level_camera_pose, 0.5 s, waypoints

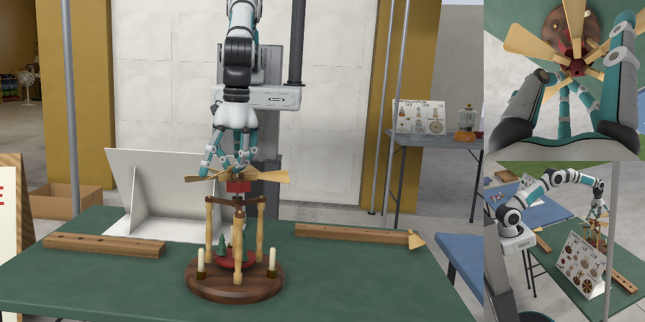R -13 234 983, -2 100 0, 92 2 -39, 9, tips 0 -12 146, 100 -32 140, 7 10 146, -7 10 147, -90 -29 145. Base. Camera 529, 1 22 98, 100 -3 0
R497558496498600500592502461009t500500500i500500500m500500500r500500500l500500500 B500500500

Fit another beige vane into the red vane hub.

R497562496497600500593502463000t499515491i500500501m498489495r503486493
